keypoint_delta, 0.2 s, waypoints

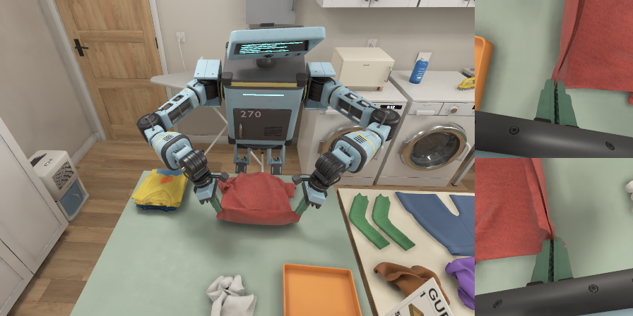R -79 748 649, 35 93 -13, -7 -12 -99, 3. L 213 747 632, -36 93 -8, 7 11 99, 2. Base. Camera 869, -1 62 78, 100 1 0

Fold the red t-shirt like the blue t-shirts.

R501523477494503494493500485 L496523478504501483504500492 B500500500
